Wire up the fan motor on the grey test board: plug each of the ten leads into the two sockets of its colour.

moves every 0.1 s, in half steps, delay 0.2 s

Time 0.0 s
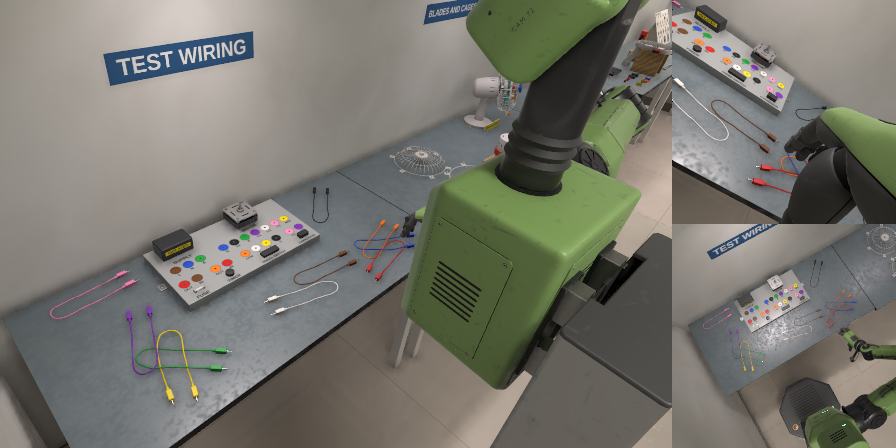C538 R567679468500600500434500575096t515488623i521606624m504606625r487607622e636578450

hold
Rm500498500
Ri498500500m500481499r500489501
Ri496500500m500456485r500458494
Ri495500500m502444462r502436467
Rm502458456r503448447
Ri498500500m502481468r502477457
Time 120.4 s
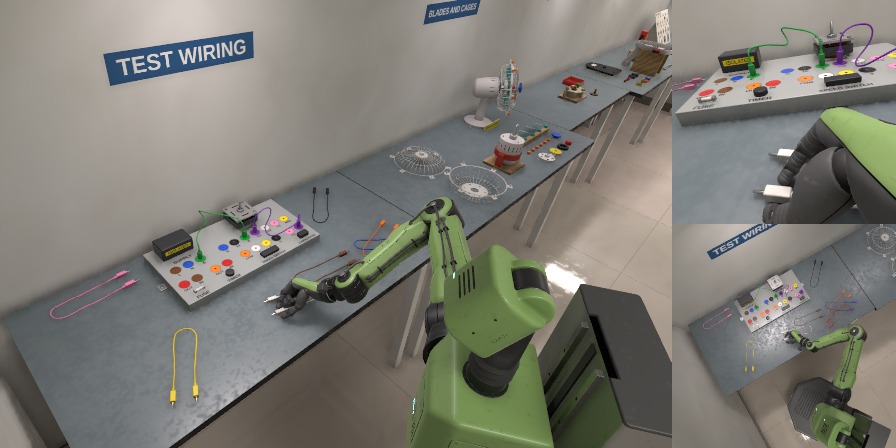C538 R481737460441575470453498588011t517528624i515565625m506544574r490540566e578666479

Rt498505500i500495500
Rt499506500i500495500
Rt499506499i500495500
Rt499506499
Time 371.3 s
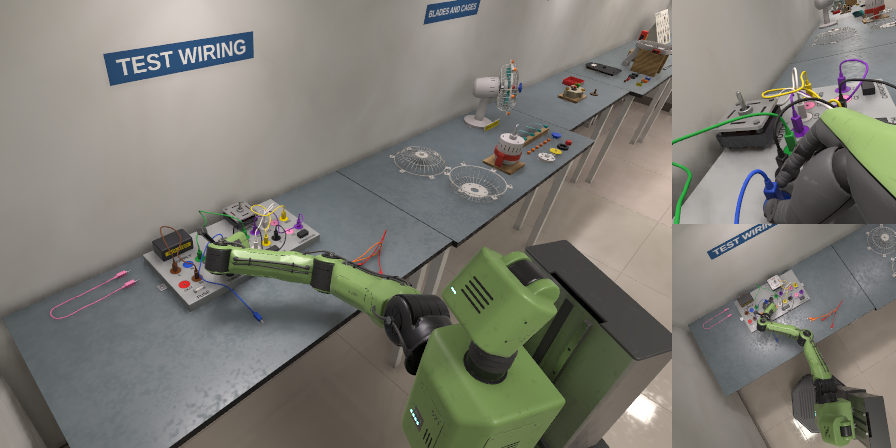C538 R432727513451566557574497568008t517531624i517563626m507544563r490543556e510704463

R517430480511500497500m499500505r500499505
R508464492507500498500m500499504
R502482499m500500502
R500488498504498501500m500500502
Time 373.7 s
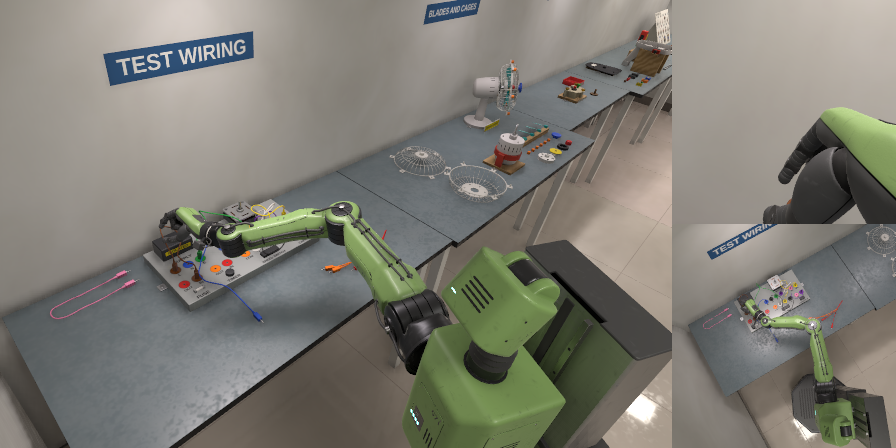C538 R397700489423563506459442570013t515527625i515567625m506543574r490540566e517671475

R490498467505468495500
R492498465505468495500
R497500464505468495500
R499500461505466495500
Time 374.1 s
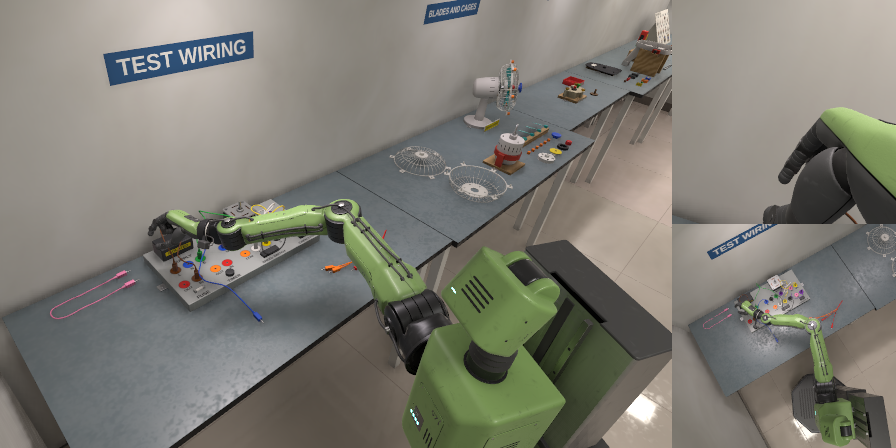C538 R394700481426567491440442555013t515527625i515567625m506543574r490540566e516670475

R503498462505466495500
R508500461505466495500
R512502460503466495500
R516502461503466495500
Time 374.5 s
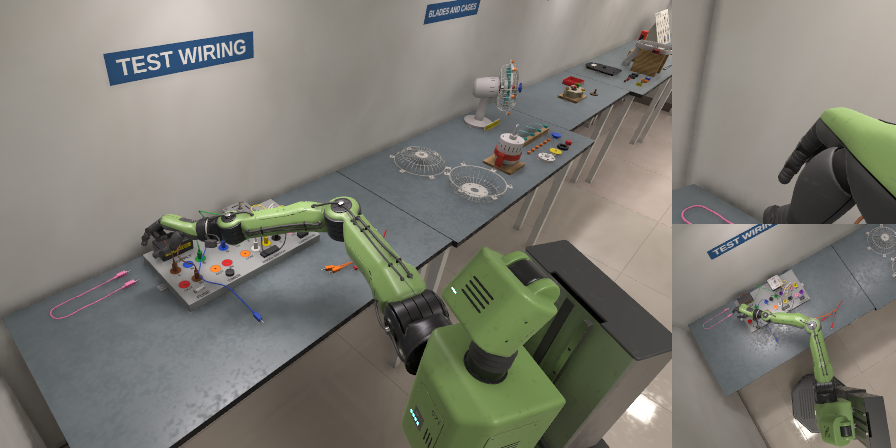C538 R394700473433570475427442536013t515527625i515567625m506543574r490540566e516668475

R518502461503466495500
R522500460503466495500
R529500460503464495500
R535498459503460495500
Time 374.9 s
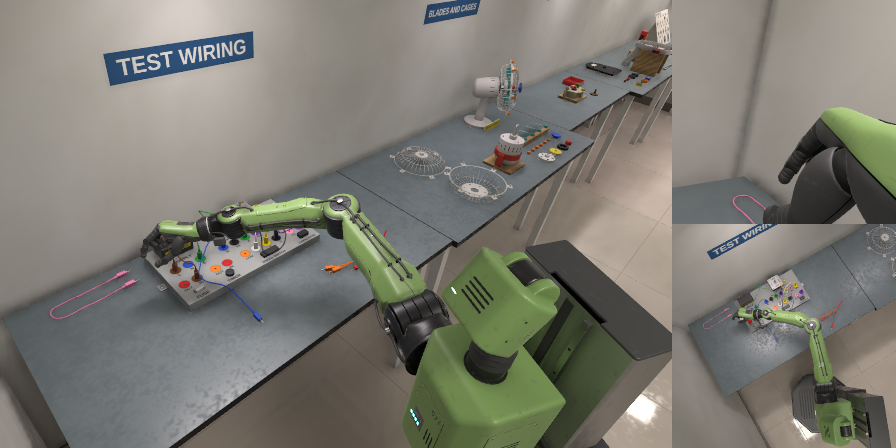C538 R398701463444574462418445514013t515527625i515567625m506543574r490540566e515666475

R546500454503454495500
R559500453504448493500
R572506458505444489500
R584514467503444486500
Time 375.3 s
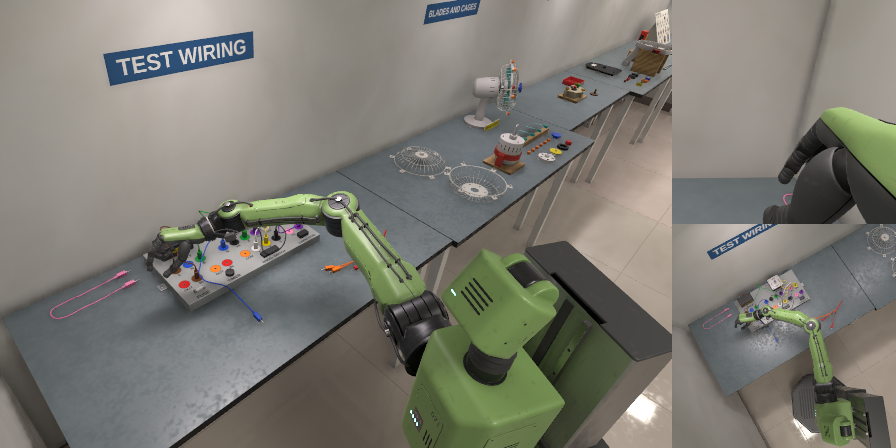C538 R406701453461577449416448486013t515527625i515567625m506543574r490540566e514664474

R596532487500448482500
R603548509499452477500
R600556529500460475500
R594558544500470473500
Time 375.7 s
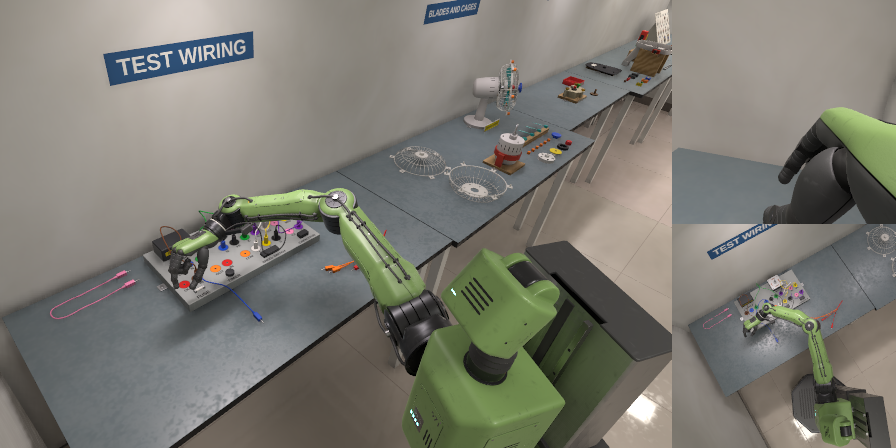C538 R425705447492580441424457452013t515527625i515567625m506543574r490540566e513661473

R586554562505480470500
R577546571512490470500
R552536556515498473500
R522524534515502479500
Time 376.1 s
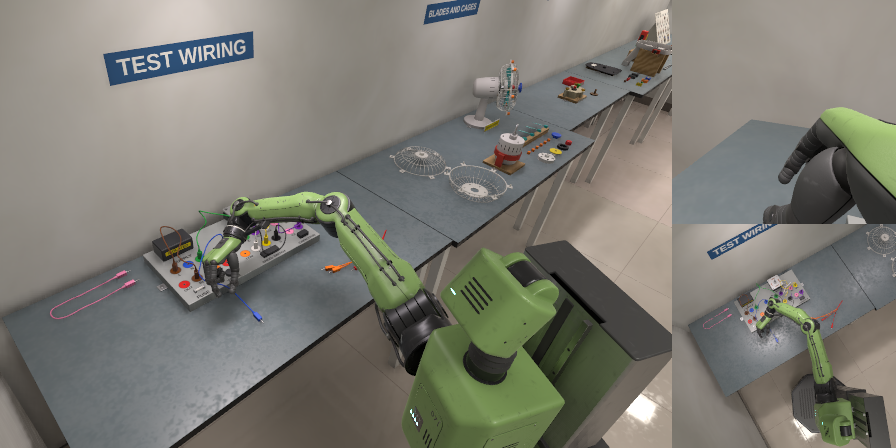C538 R446717456521579443430471434013t515527625i515567625m506543574r490540566e512664473

R506514516512504486500
R501508504506504491500
R498506500506502493500
R495504497506502493500
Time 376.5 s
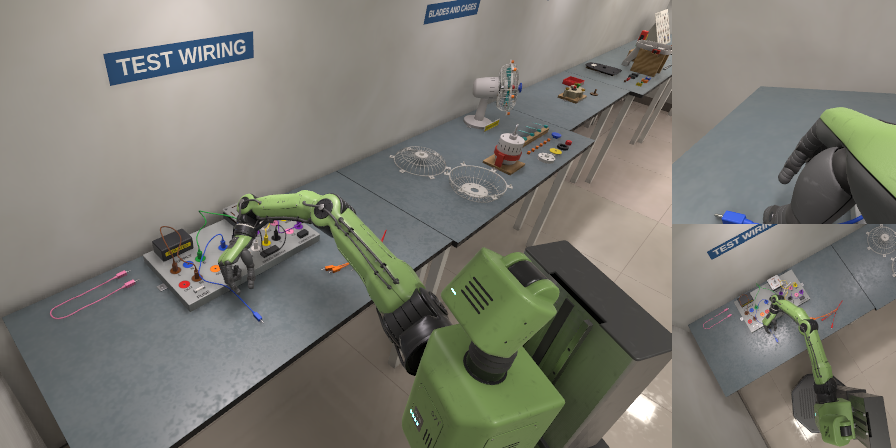C538 R454723465534580450427489433013t515527625i515567625m506543574r490540566e509664472

R497502495503502495500
hold
hold
R500500500
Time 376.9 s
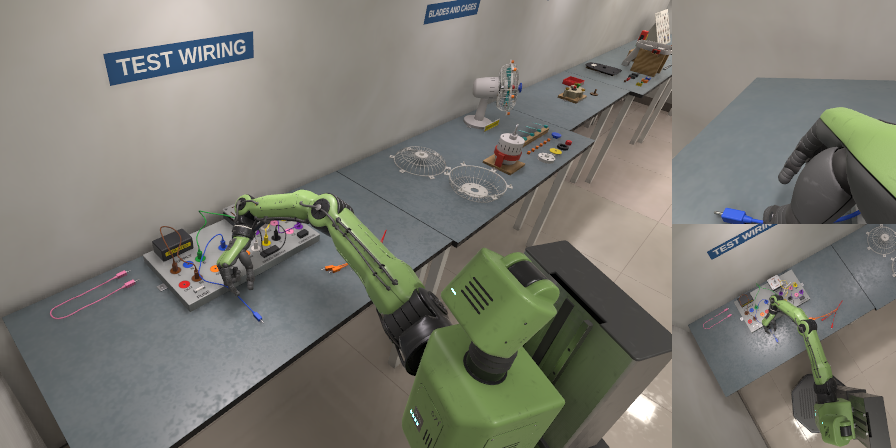C538 R453724465537580452425495434013t515527625i515567626m506543574r490540566e508663471

R500502498500500500500
R511508488497496495500
R522518477494494490500
R529530468493492486500
R534536463494492484500
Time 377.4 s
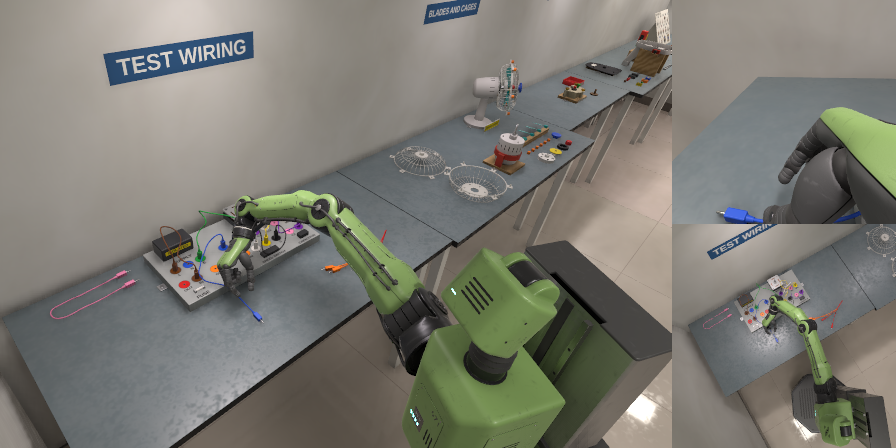C538 R454725464539579452426495433013t515527625i515567626m506543574r490540566e508663471

R529538468497494489500
R522538479
R514532487
R508522494502502500500
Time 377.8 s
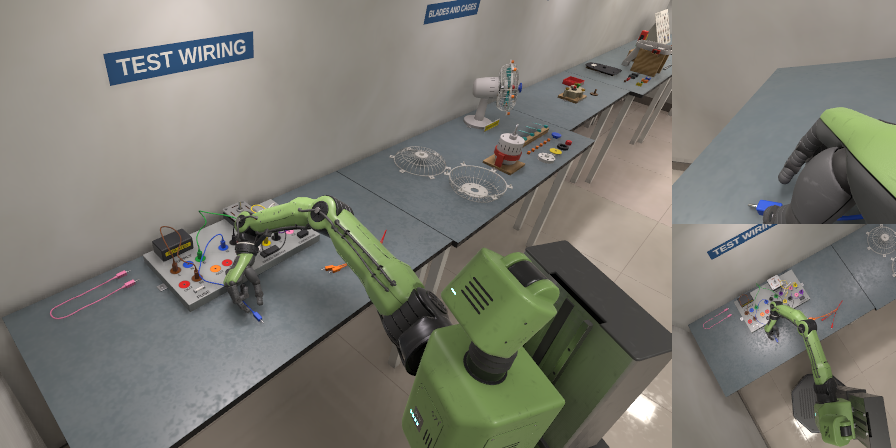C538 R461732457549572451429499429013t515527625i515567626m506543574r490540566e508664471

R503510497
hold
R500500500
Rt499500500
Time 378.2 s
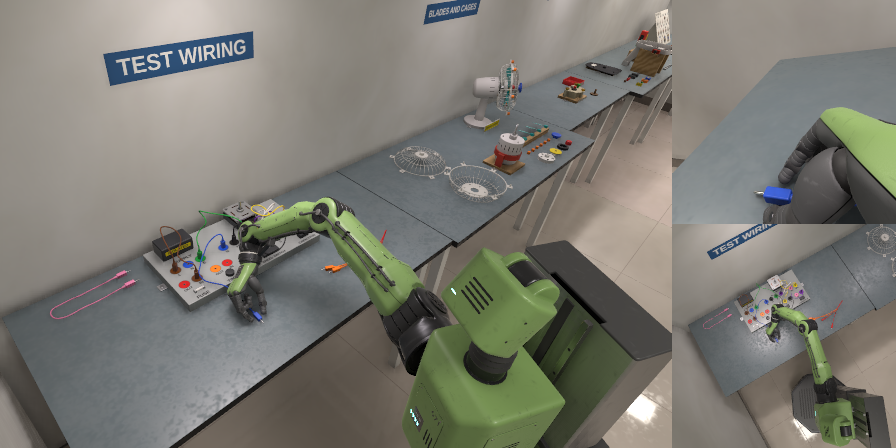C538 R463737455549572451429500429013t516527625i515567626m506543574r490540566e509666471

Rt499505500i500496500
Rt499506500i500495500
Ri500494500
Rt499506500i500494500
Rt499506499i501494500
Rt499506499i501494500
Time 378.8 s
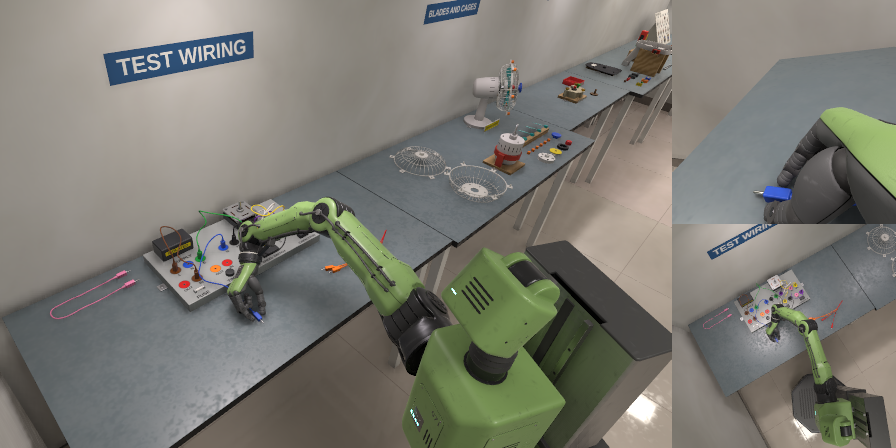C538 R463737455549572451429500429007t516531625i515563626m506543574r490540566e509666471

Rt499507499i501494500
Rt500507498i501493498
Rt501517494i503483493m500500497r500501498
Rt502526488i505475487r500500497
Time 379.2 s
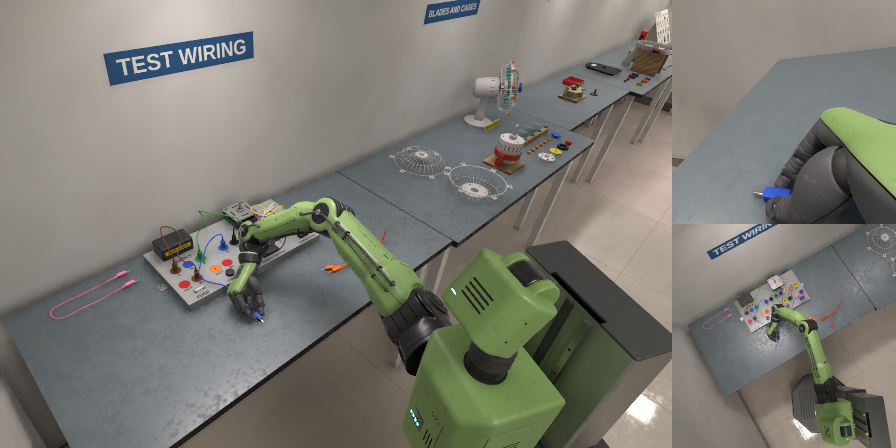C538 R463737455549572451429500429001t516534625i516558627m506543574r490540566e509666471

Rt501521492i503480491m500500497
Rt501512496i502488496m500500497r500500497
Rm500500497r500500497
Ri502488495m500500497
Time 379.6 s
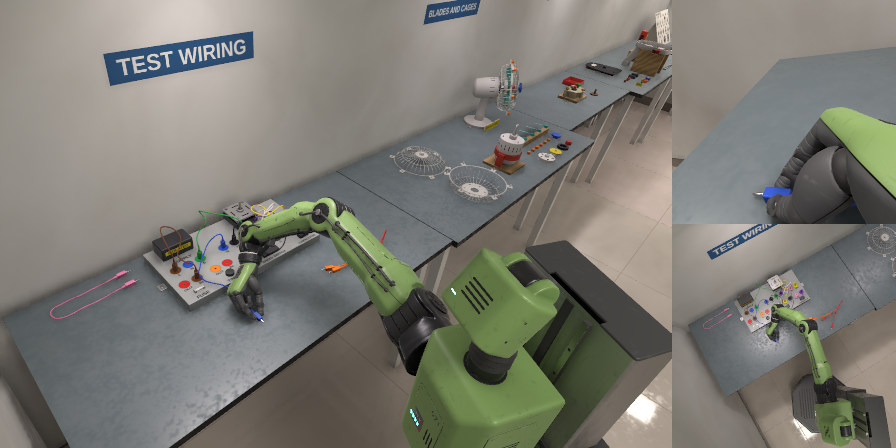C538 R463737455549572451429500429000t516536624i516557625m506543571r490540563e509666471

Rm500500497r500500497
hold
Rm500500497r500501497
hold
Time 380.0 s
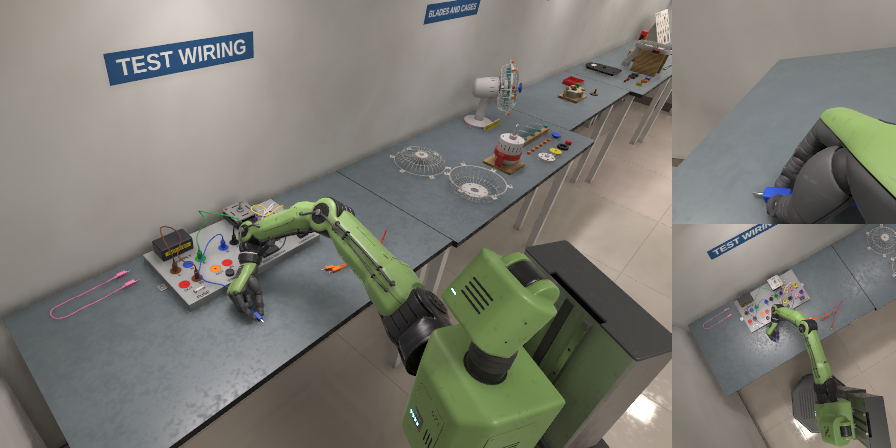C538 R463737455549572451429500429000t516536624i516557625m506544568r490540560e509666471

Rm500500497r500501498
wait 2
R498474500495494503500m500501498r500502499
R496446501490486508500
R485420509488482522500
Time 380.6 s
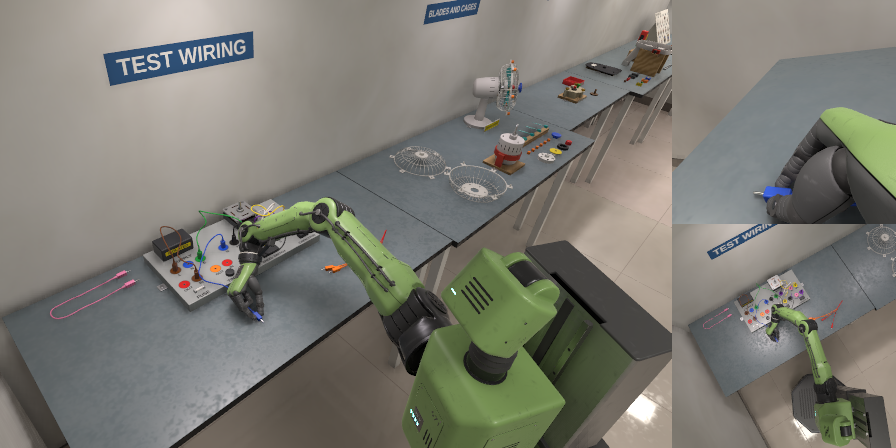C538 R463737455549572451429500429000t516536624i516558625m506544564r490541557e509666471

R474404520489482534500
R462408530495486546500t501513495i502486495
R452422537504492552500t502516494i503483493
R446436542509496554500t502519493i504481492
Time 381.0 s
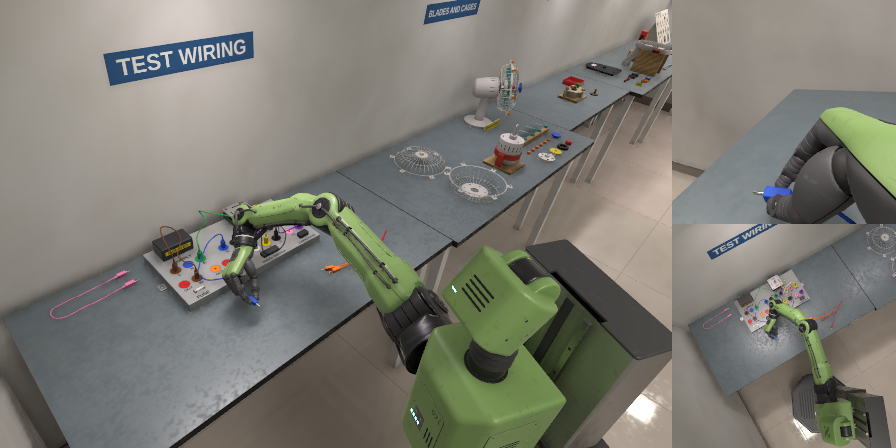C538 R459721457543576451440484422000t516536624i516557625m506545562r490543556e508662471

R446448544513502555500t502521492i504478491e502490499
R441458545518506554500t503524490i504476489
R441466545522508553500t503521492i500478490
R439478545524510551500t505523491i504476489
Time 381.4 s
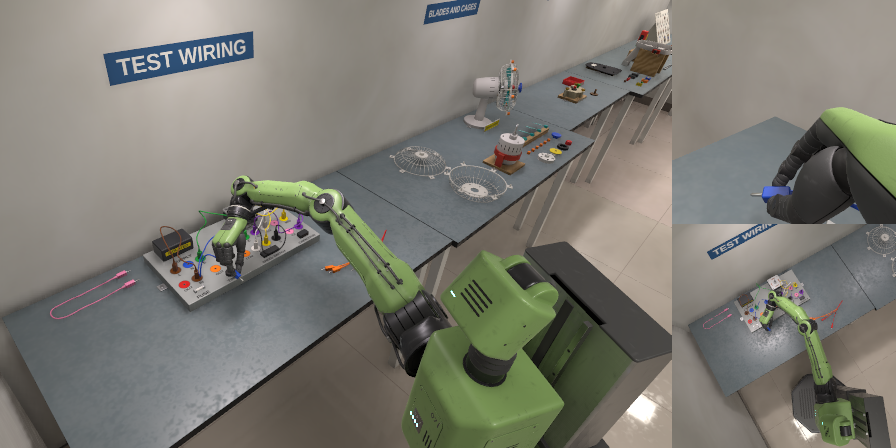C538 R447707467510590457453466419000t515536624i520557626m506545562r490543556e508659470

R435482548529512550500t504516494i503483493
R433488547532512547500t503513496i500487495
R431494547535514544500t503516494i503484494
R431508547539516541500t502519493i503482492
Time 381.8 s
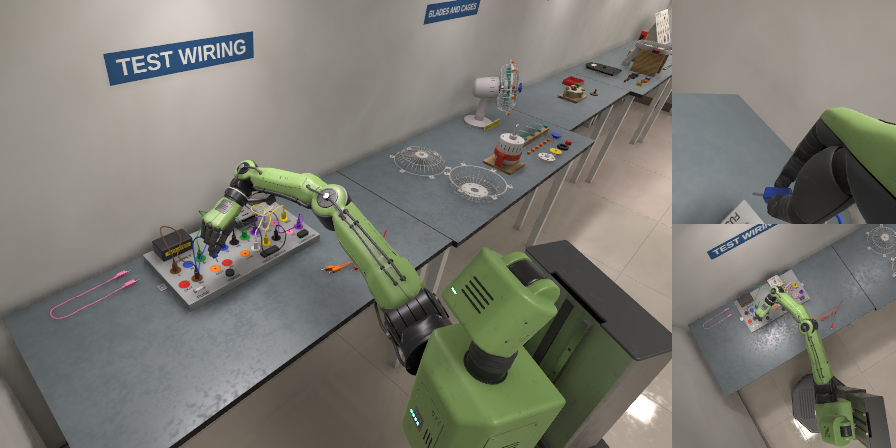C538 R432701478471593476461465415000t516536624i516557625m506545562r490543556e509657471

R433524545541516535500t502522492i504479491
R445550538540516529500t503524490i505476489
R460570527536514521500t503527488i505474487
R478574515528512513500
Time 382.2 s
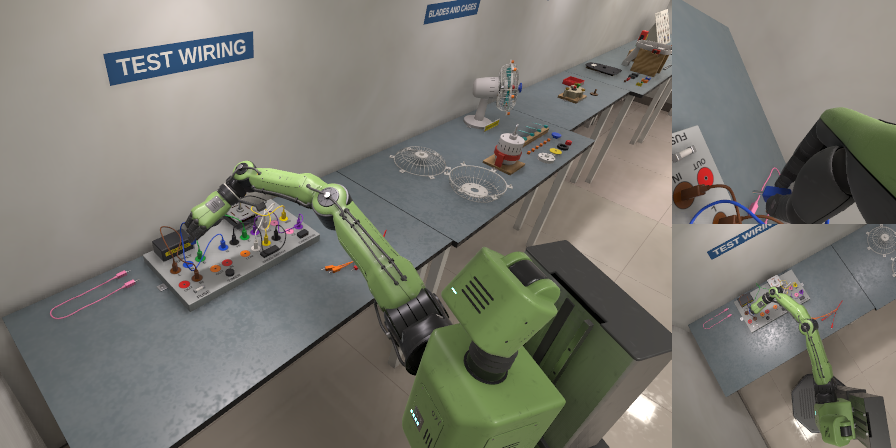C538 R416702489443582506460478411000t517536624i516557625m506545562r490543556e509656471

R491568504518508509500
R499552498511506505500t503526489
R500536498506506501500t502523491i504477490
R500518498t501515495i502485494
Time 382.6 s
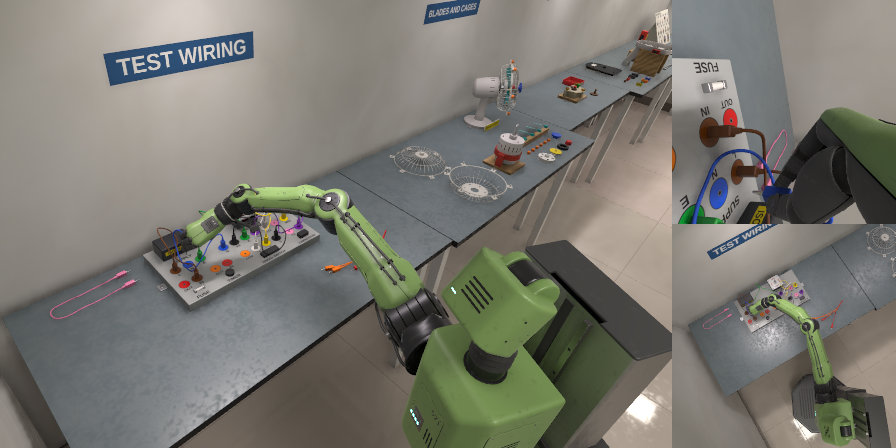C538 R410717494435571528454493412000t517536624i516557625m506545562r490543556e511662473

Rt501511496i502488495
hold
Rt501512496
Ri502488496
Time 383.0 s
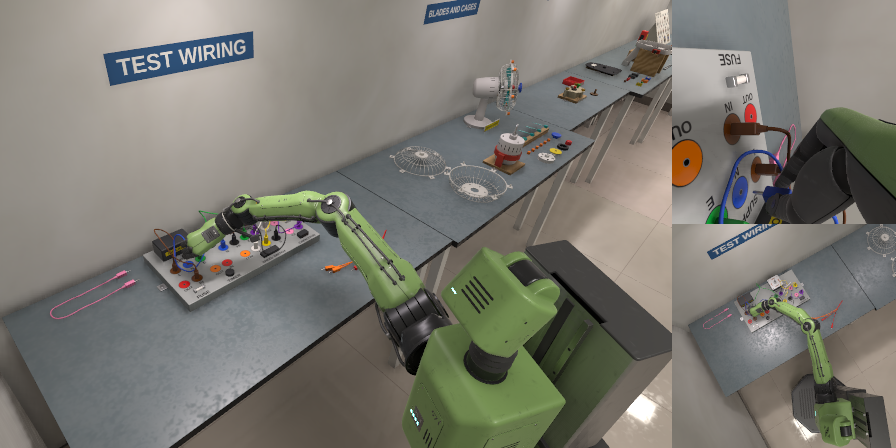C538 R410722494436570531452495413000t517536624i516557625m506545562r490543556e512664473

R500506500500504502500
R498514500500506502500
R498514500500506500500
R498510500500506500500
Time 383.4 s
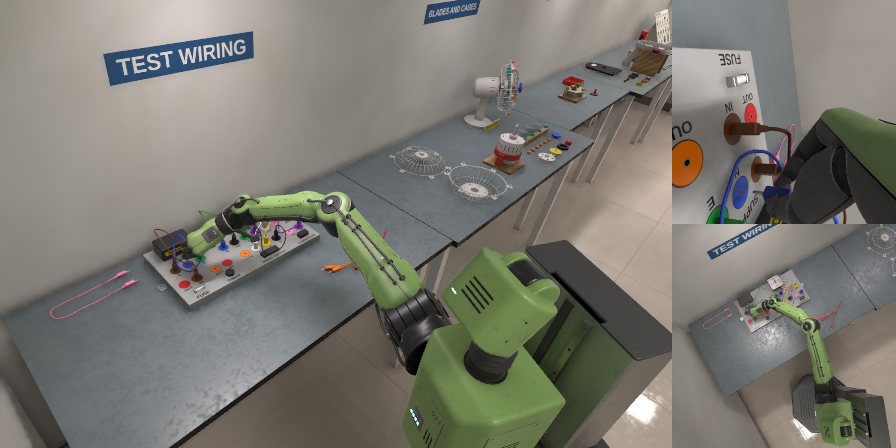C538 R410722494436570532451494413001t517535624i516557625m506545562r490543556e513664473

R500508500500504500500
R500506498500502500500
R500506500500504500500
R500506500t500513496
